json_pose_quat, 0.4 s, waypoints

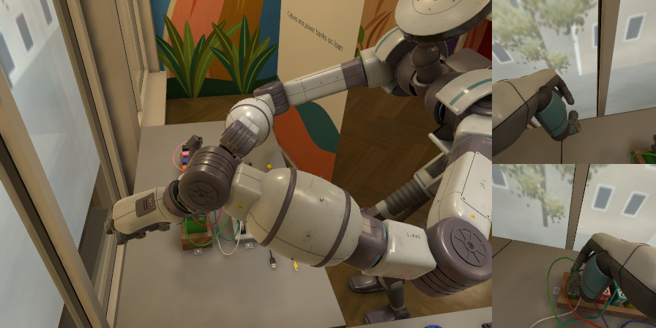R 844 177 112, 12 36 -92, 98 -17 6, 0, tips 22 46 133, 28 66 137, 9 55 79. L 942 392 295, 12 -35 -93, -98 -17 -6, 6, tips 24 -39 133, 26 -77 136, 9 -54 93. Base. Camera 811 942 880, -12 -78 -61, -99 15 0
{"right": {"position": [0.844, 0.177, 0.112], "rotation": [0.101, -0.746, -0.637, -0.166], "gripper": 0.000, "thumb": [0.022, 0.046, 0.133], "index": [0.028, 0.066, 0.137], "middle": [0.009, 0.055, 0.079]}, "left": {"position": [0.942, 0.392, 0.295], "rotation": [0.098, 0.747, -0.637, 0.162], "gripper": 0.006, "thumb": [0.024, -0.039, 0.133], "index": [0.026, -0.077, 0.136], "middle": [0.009, -0.054, 0.093]}, "base": [0.000, 0.000, 0.000]}

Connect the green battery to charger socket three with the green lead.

{"right": {"position": [0.845, 0.177, 0.104], "thumb": [0.028, 0.070, 0.119], "index": [0.033, 0.043, 0.119]}, "left": {"thumb": [0.024, -0.039, 0.134], "index": [0.026, -0.078, 0.136]}}
